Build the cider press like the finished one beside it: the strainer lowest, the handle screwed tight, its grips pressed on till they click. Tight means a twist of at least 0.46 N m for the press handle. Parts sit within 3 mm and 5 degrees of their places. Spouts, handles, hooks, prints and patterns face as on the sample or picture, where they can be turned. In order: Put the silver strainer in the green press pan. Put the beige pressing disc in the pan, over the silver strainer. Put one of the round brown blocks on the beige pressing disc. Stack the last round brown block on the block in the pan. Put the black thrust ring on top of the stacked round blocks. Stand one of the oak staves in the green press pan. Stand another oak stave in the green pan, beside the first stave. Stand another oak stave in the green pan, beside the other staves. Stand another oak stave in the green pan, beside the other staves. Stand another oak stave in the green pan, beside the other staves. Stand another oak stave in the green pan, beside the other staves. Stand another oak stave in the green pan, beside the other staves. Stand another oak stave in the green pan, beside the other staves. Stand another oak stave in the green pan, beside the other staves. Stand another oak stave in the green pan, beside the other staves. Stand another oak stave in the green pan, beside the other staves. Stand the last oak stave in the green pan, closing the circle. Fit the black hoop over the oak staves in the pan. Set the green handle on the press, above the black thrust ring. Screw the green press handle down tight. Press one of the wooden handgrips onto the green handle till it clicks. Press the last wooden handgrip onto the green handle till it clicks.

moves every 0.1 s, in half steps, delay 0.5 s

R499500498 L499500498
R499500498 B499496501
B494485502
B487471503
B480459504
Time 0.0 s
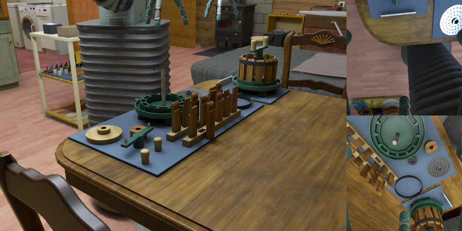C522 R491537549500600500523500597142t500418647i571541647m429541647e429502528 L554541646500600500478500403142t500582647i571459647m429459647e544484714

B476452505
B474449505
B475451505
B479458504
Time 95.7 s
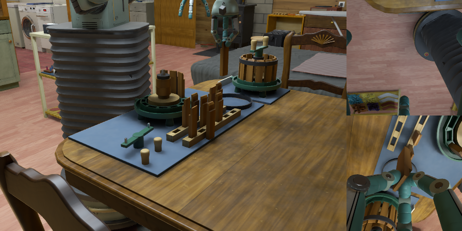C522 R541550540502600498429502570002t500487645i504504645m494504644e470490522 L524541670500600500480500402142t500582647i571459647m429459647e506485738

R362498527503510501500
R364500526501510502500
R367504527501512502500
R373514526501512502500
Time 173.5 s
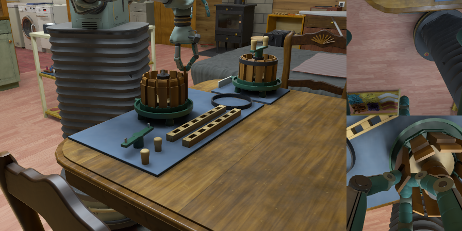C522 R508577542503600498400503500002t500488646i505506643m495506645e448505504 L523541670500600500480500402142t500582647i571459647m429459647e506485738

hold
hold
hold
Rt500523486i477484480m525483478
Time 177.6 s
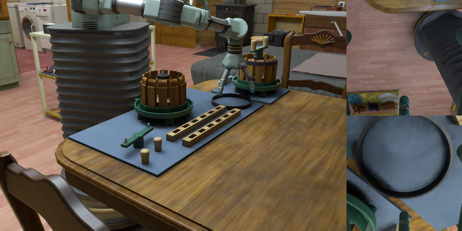C522 R561609577500600500404500528142t500418646i571541647m429541647e496530555 L523541670500600500480500402142t500582647i571459647m429459647e506485738

hold
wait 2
R495496498
hold
hold
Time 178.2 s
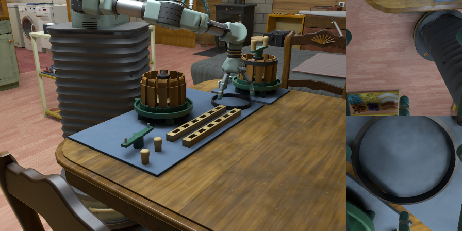C522 R561611577500600500404500528142t500418646i571541647m429541647e496531556 L523541670500600500480500402142t500582647i571459647m429459647e506485738

hold
R497498499
Rt500495498i504503498m496502498
Rt500486492i512507492m488507492
Rt500478485i520512486m480512486
Rt500477483i521512484m479512484
Rt500485487m485509487
hold
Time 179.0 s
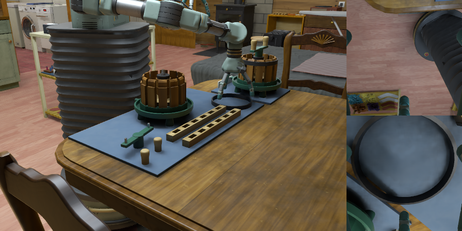C522 R561611577500600500404500528142t500418646i571541647m429541647e496531555 L523541670500600500480500402142t500582647i571459647m429459647e506485738

Ri503502497
hold
R497498499t500504503i496498502m504497503
R497506499t500505504i495497503m505497503
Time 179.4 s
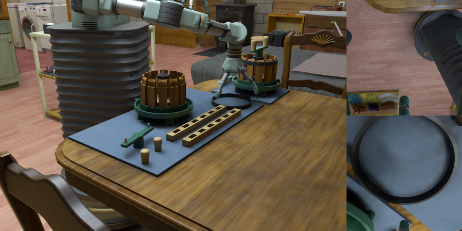C522 R561611577500600500404500528142t500394631i591552633m410552634e496531555 L523541670500600500480500402142t500582647i571459647m429459647e506485738

R497516499t500505504m505497503
R497534499t500505504i496497502m504498502
R497544499t500502501i498499502m502499502
R496544500t500506504i492496506m508496506
R496534500t500499500i498499502m502499502
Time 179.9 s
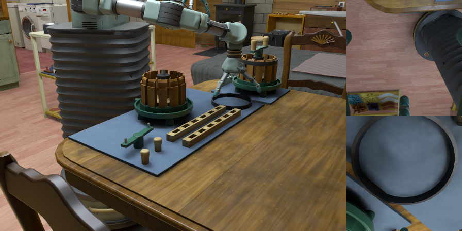C522 R561611577500600500404500528142t500392628i595555630m407554630e496531555 L523541670500600500480500402142t500582647i571459647m429459647e506485738

R497518499t500504503i491495505m508495505
Rt500499500i502501498m497502497
Rm496502497
Rt500502502i498499502m501499502
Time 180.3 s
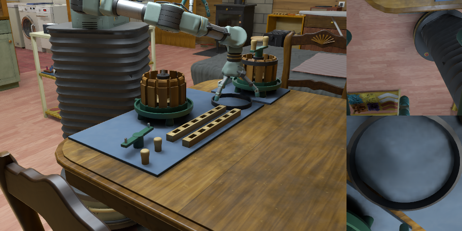C522 R561616577500600500404500528142t500398632i588551634m413550634e496534557 L523541670500600500480500402142t500582647i571459647m429459647e506485738

Rt500504504m503498503
Rt500505504m505497504
Rt500505504i496498503m505497504
Rt500506504i501500500m505497504
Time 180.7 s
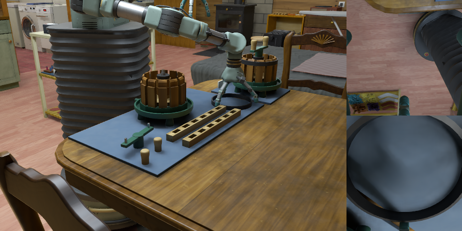C522 R561621577500600500404500528142t500400634i583548637m417548637e496538559 L523541670500600500480500402142t500582647i571459647m429459647e506485738

Rm501500500
Rt500505503m500500499
Rt500503501i494497504m507496504
Rt500508503i486492507m516491508
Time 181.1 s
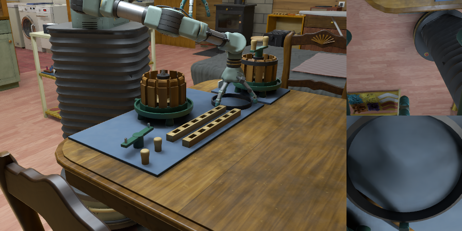C522 R561621577500600500404500528142t500404638i582547639m418547639e496538559 L523541670500600500480500402142t500582647i571459647m429459647e506485738

R495498498t500514505i478488509m524486510
R496496497t500515506i478488509m524486510
R496486497
R496470497i480489508
R497438499
R497408499
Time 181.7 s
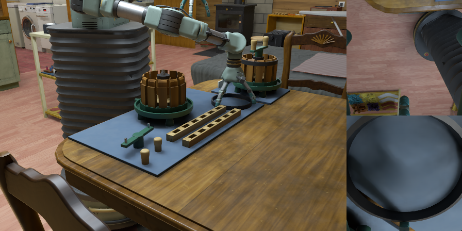C522 R561620577500600500404500527142t500409641i581546640m421546641e496538559 L523541670500600500480500402142t500582647i571459647m429459647e506485738

R496384500
R490376498
R477378489
R459386479
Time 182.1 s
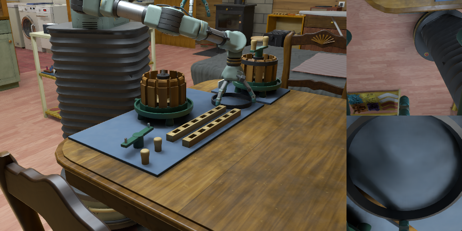C522 R561618577500600500404500528142t500409641i580546640m421545641e496537558 L524541670500600500480500402142t500582647i571459647m429459647e506485738

R435394469
R417400459
R406404455
R403408453
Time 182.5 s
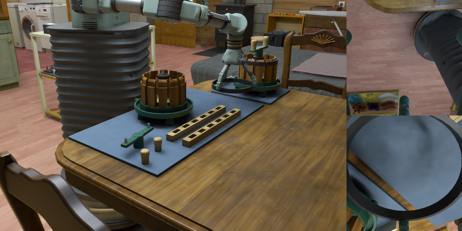C522 R560597576501600500404500528142t500409641i580545640m421545641e495522551 L523541670500600500480500402142t500582647i571459647m429459647e506485738

R400414452
R398422451
R393438446
R388452444i480491508m523486509
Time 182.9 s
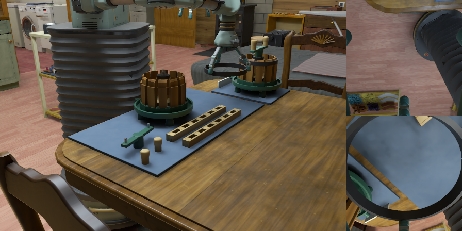C522 R548580570501600500404501528142t500409641i580545640m421545641e486509536 L523541670500600500480500402142t500582647i571459647m429459647e506485738

R382470440
R377482440
R375492439
R375498439e386506440
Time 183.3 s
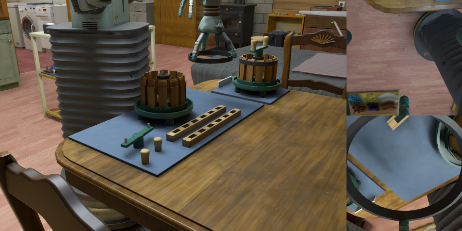C522 R531567562501600500404501528142t500409641i580545640m421545641e473500522 L523541670500600500480500402142t500582647i571459647m429459647e506485738

R383504442
R394514448
R421538464
R451560476
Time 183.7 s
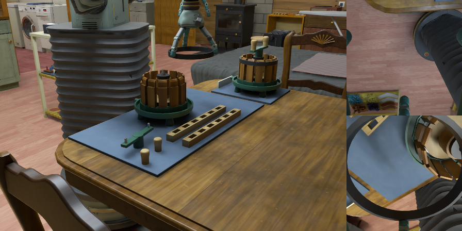C522 R510563552501600500404501528142t500409641i580546640m421545641e454499509 L523541670500600500480500402142t500582647i571459647m429459647e506485738

R478564490
R492552497
R496530500
hold
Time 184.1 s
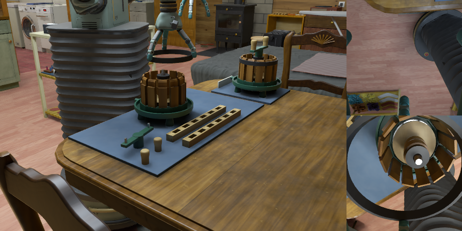C522 R492566543501600500404501528142t500409641i580546640m421545641e436502500 L523541670500600500480500402142t500582647i571459647m429459647e506485738

hold
hold
R498496501t499515506i481490508
hold
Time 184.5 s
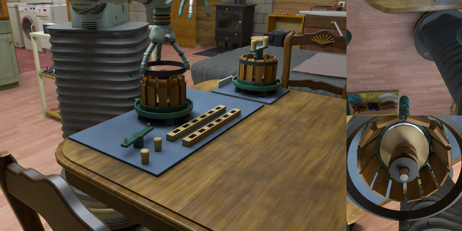C522 R490576541500600500404500528142t500409641i580546640m421545641e434507499 L524541670500600500480500402142t500582647i571459647m429459647e506485738

Rt499515506
Rt499515506
R499496503t499515506
Rt499515506
Rt499515506
Rt499516506
Rt499516506
Rt498516506
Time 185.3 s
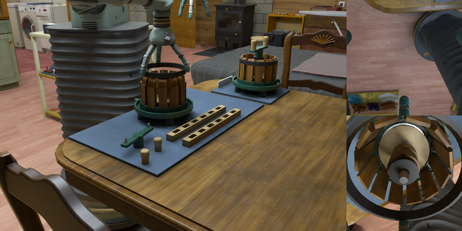C522 R490577541500600500404500528142t500409641i580546640m421545641e434508499 L523541670500600500480500402142t500582647i571459647m429459647e506485738

Rt498515506
R500500500t498515506
R500508500t498515506
R500516500t498515506
R497520499t498515506
R497522499t498515506
R497526499502500499500t498515506i482491508
R498526501t498516506
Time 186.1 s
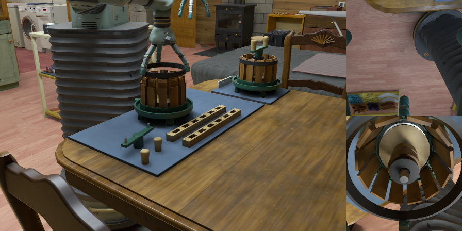C522 R490577542500600500404500528142t500409641i580546640m421545641e435508499 L523541670500600500480500402142t500582647i571459647m429459647e506485738

R498520501t498516506
R498512501t498515506
Rt498515506
R497500499t498515506
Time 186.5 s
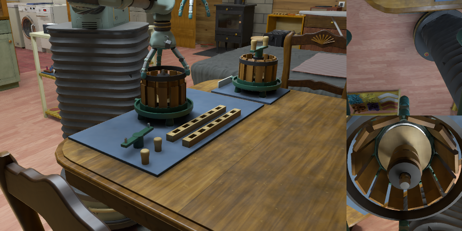C522 R490581542500600500404500528142t500409641i580546640m421545641e435510499 L523541670500600500480500402142t500582647i571459647m429459647e506485738

Rt498515506
Rt498515506
Rt498515506m523485509
R498498501t498511504i486493506m517489507
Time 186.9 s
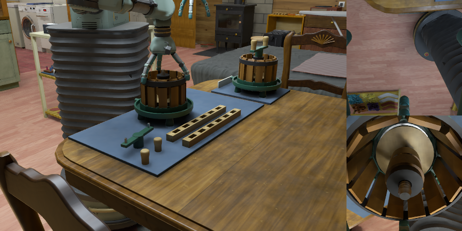C522 R490585542500600501404500528142t500409641i580546640m421545641e435511499 L523541670500600500480500402142t500582647i571459647m429459647e506485738

Rt499504502i495498503m506496503
Rt500499500i501500500m499500500
Rt500498499i502501499m498501499
Rt500497498i503501498m497502498
Rt500496497i503502497m497502497
Rt500493494i506504494m494504494
Ri504503496
Rt500496497
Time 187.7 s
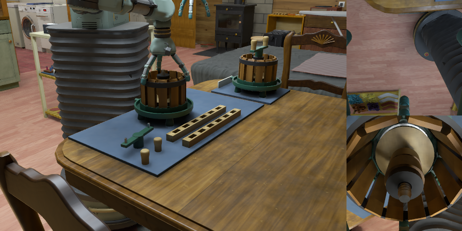C522 R490585542500600501404500528142t500407640i582547639m420546641e435511499 L523541670500600500480500402142t500582647i571459647m429459647e506485738

hold
R497496499
R497490499
R498478501
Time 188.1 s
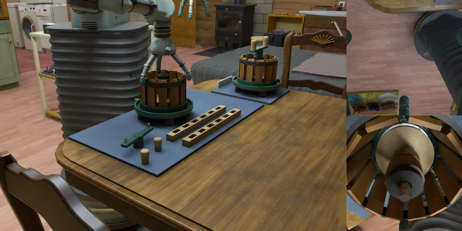C522 R490585542500600501404500528142t500401635i587550635m414549636e435511499 L523541670500600500480500402142t500582647i571459647m429459647e506485738

R498460501
R498442501
R497428499e498464505
R497422499
R495424494
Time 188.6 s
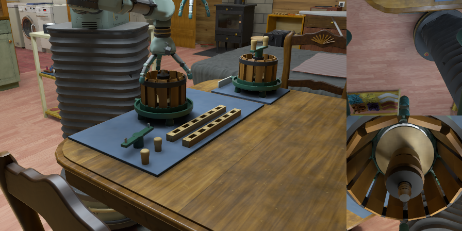C522 R490584542500600501404500528142t500399634i587550634m413550634e435511499 L523541670500600500480500402142t500582647i571459647m429459647e506485738

R492434484500502500500t500506504i496498503m504498503
R487452462500504500500t500514509i490494508m511494509
R480470443t500513509
R474486426499506503500t500511507i489494508m510494508
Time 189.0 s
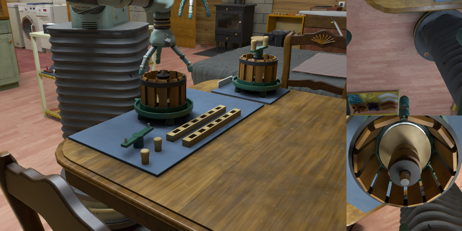C522 R490575542500600501404500528142t500399634i587550634m413550634e434506499 L523541670500600500480500402142t500582647i571459647m429459647e506485738

R473494418498506501500t500508505i490494507m511494506
R471498414498508501500t500508503i490495505m511494504
R471498414500506500500t500507502i490495503m510494503
R471498414500506500500t500506501i491495501m509495501
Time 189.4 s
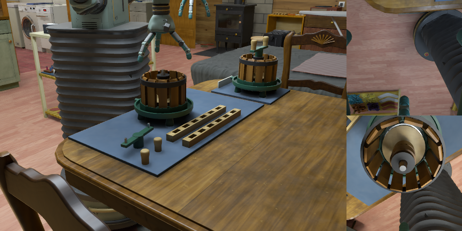C522 R489565538501600501404500529142t500408640i582547638m418547639e428503498 L523541670500600500480500402142t500582647i571459647m429459647e506485738

R471498414500506500500t500504500i489494500m511493500
R470498412498506501500t500505500i490494500m510494500
R469500415498508501500t500509500i490494500m510494500
R470504417t500510500i490494500m511494500
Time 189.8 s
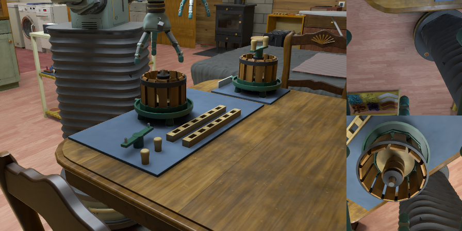C522 R484564524500600501405500532142t500419646i571541646m431540646e418507496 L523541670500600500480500402142t500582647i571459647m429459647e506485738

R472510420497506499500t500509500i490494500m511494500
R475522428497506499500t500508500i490494500m510494500
R478534438498508501500t500508500i490494500m510494500
R481550445500508500500t500508500i490494500m510494500
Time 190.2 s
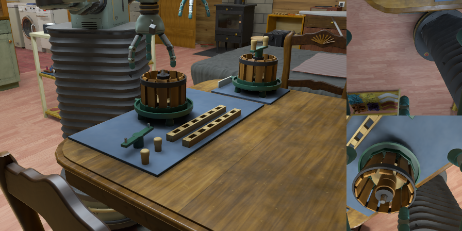C522 R480564509500600501407499536122t500426647i558534647m443533647e410511496 L523541670500600500480500402142t500582647i571459647m429459647e506485738

R483562453500506500500t500509500i490494500m510494500
R485572458499506498500t500510500i491495500m504498500
R485576463497506499500t500510500i496497500m504498500
R486578465497508499500t500510500i496498500m503498500
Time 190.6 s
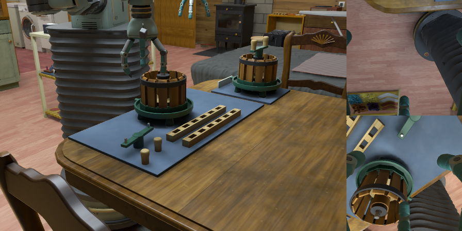C522 R476565497500600501408500539099t500436647i548528647m453527647e406514496 L523541670500600500480500402142t500582647i571459647m429459647e506485738

R486578465t500511500i498499500
R488578466500506500500t500502499i495497499m504498499
R488576470500506500500t500507498i489494497m511494497
R493574479t500503499i498499499m502499499
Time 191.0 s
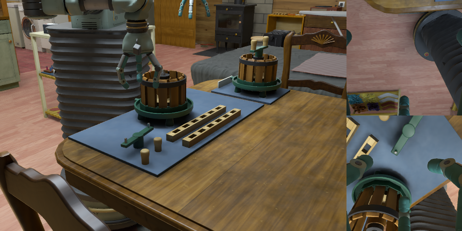C522 R473577488500600501410500543074t500448647i536521647m464521647e403517496 L523541670500600500480500402142t500582647i571459647m429459647e506485738

R494568487t500509499i493496499m507496499
R496554495t500501501i506503502m495503502
R497538499i505503501
Rm494503501
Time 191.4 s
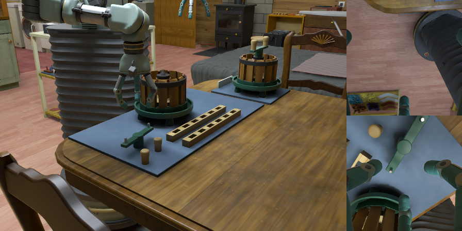C522 R471591481500600500411500546062t500458647i532519646m467519646e404518496 L523541670500600500480500402142t500582647i571459647m429459647e506485738

R498508501
hold
hold
hold
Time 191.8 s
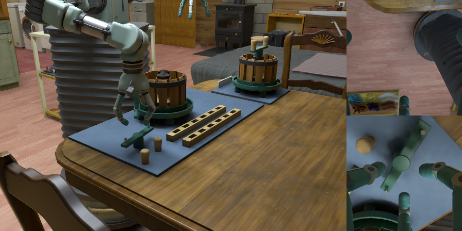C522 R470602479499600500412499547050t500464646i527516646m473516645e406519496 L523541670500600500480500402142t500582647i571459647m429459647e506485738

R498506501
R499516503t500505499i494497499m506497499
R499534503t500502500i499499500m502499500
R499546503t500506499i493496499m508496499
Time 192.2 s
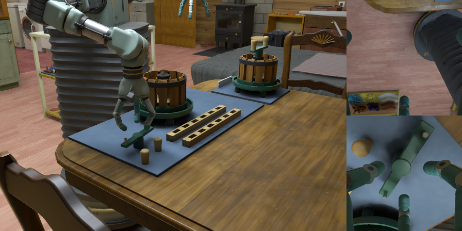C522 R470605479500600500412500547060t500462647i533519646m467519646e407519496 L523541670500600500480500402142t500582647i571459647m429459647e506485738

R498546501t500499501i501501501m499501501
R498536501
hold
Rt500499500m498501500
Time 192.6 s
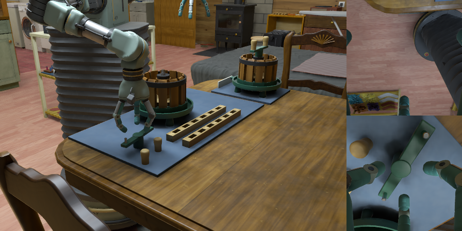C522 R470607479500600500412500548056t500464646i531518646m469518646e408520496 L523541670500600500480500402142t500582647i571459647m429459647e506485738

Ri501500500
Rt500505500i496497500m504497500
Rt500506500
Ri495497500
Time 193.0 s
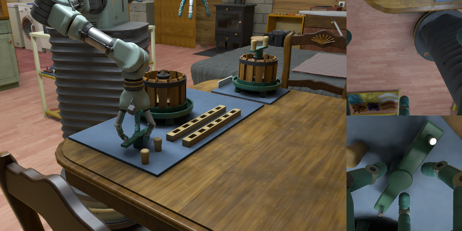C522 R470614479500600500412500548055t500464647i530518647m469518647e411521496 L523541670500600500480500402142t500582647i571459647m429459647e506485738

Rt500506500i495497500m505497500
Rt500506500i495497500m505498500
Rt500501500i495497500m505498500
Ri495497500m505497500
Ri499499499m505497499
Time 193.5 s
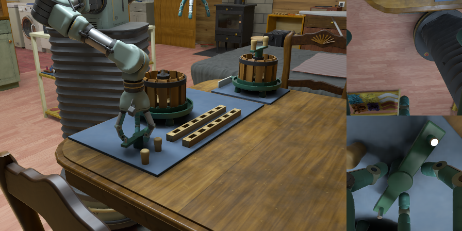C522 R470615479500600500412500548048t500469647i528516647m472516647e411521496 L523541670500600500480500402142t500582647i571459647m429459647e506485738

R500498500m505497499
Rm505497500
Rt500507497i493496497m507496497
Rt500519492i477487489m521487488
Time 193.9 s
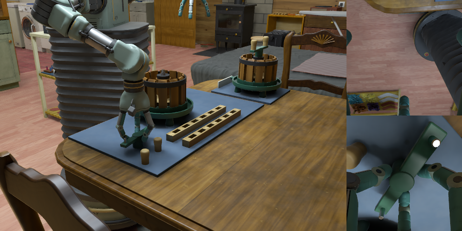C522 R470615479500600500412500548039t500472647i523514647m476514647e411521496 L523541670500600500480500402142t500582647i571459647m429459647e506485738

R498498501t500530485i466480477m532480475
Rt500533482i467479474m533479472
R499494503t500533482i471479477m529480476
R499484503
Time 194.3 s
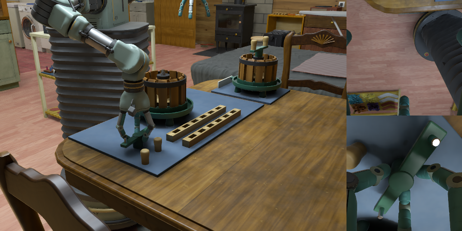C522 R470615479500600500412500547035t500471647i522513646m481512647e411521496 L523541670500600500480500402142t500582647i571459647m429459647e506485738

R499466503
R499434503i472478477m528479477
R500406504
R503384516
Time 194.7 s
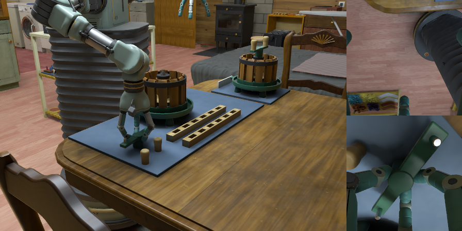C522 R470615479500600500412500547025t500473646i514511644m487510644e411521496 L523541670500600500480500402142t500582647i571459647m429459647e506485738

R508376532500502500500
R513376551i472477477m527478477
R518378567
R520380577500502500500
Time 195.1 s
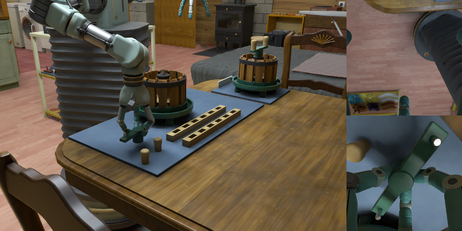C522 R470606480500600500412500548025t500473646i515511644m487510644e408520496 L523541670500600500480500402142t500582647i571459647m429459647e506485738

R522384580
R524394586i473477477m526478478
R526408594501502502500
R528428604e547464500
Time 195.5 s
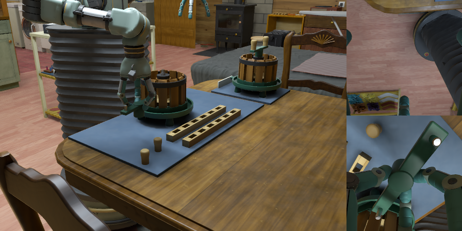C522 R472588485500600500412500548025t500473646i515511644m487510644e404518496 L523541670500600500480500402142t500582647i571459647m429459647e506485738

R531448614500502500500
R533468624500502500500
R535484632i474476477m525478478
R536494635502502499500
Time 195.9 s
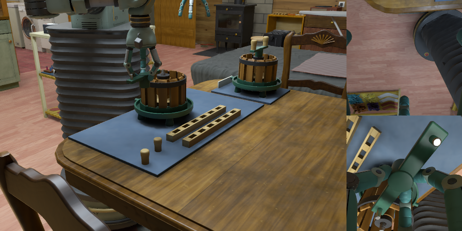C522 R476569499500600500413500549025t500473646i514511644m487509644e405516496 L523541670500600500480500402142t500582647i571459647m429459647e506485738

R537500631502502499500
R529516606e583482517
R519530575502502499500
R507528539t500533481i475476477m524478479
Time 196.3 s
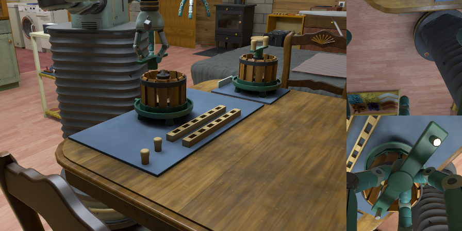C522 R483561521500600499414500550025t500473646i514510644m487509644e418509496 L523541670500600500480500402142t500582647i571459647m429459647e506485738

R500514515
hold
hold
Ri476475478m523478480
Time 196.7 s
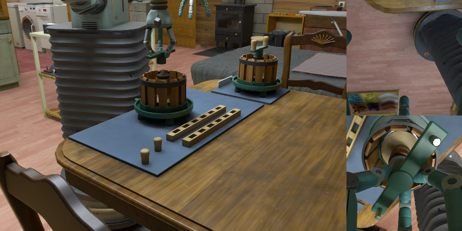C522 R488563539500600499414500551025t500473646i515510644m487509644e429506498 L524541670500600500480500402142t500582647i571459647m429459647e506485738

hold
hold
R498504501497500499500
R499510503492500497500
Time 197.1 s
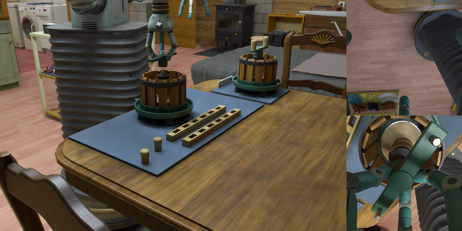C522 R489566542500600500414500552025t500473646i515510644m487509644e433506499 L523540670500600500480500402142t500582647i571459647m429459647e506485738

R497516504t500534481i477475479m522478481
R499518503
R498516501
R498514501500502500500
R498508501500516500500m521477482
R498502501500532500500
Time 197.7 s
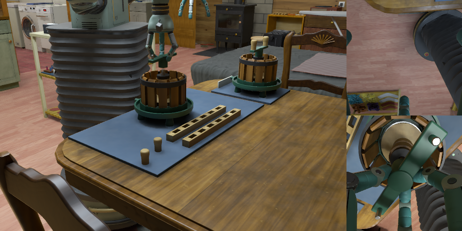C522 R489567542501600498414502551025t500473646i515510644m487509644e434506499 L523541670500600500480500402142t500582647i571459647m429459647e506485738

R501498502500544500500
R501498502500550500500
R503498501500550500500
R501498502500548500500t500534480i478475479m520477482
